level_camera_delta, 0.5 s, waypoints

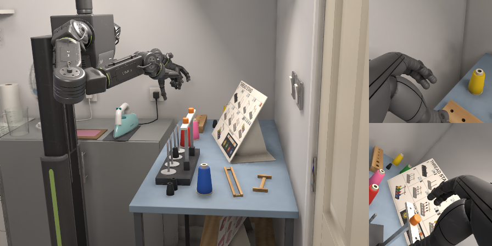R -59 294 1584, 21 94 27, 58 -34 74, 68, tips 12 -1 105, 20 80 105, 5 80 105, -8 34 55, -18 33 50. L -8 357 2258, 47 83 -30, -57 3 -82, 41, tips 12 -12 105, 20 -66 106, 5 -66 105, -8 -34 55, -18 -33 50. Base. Camera 1449, -1 25 97, 100 3 0

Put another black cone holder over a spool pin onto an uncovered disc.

R500500500500500500501t500500500i500500500m500501500r500500500l501500500 L623671428505538509500t500500500i500500500m500500500r500500500l500500499
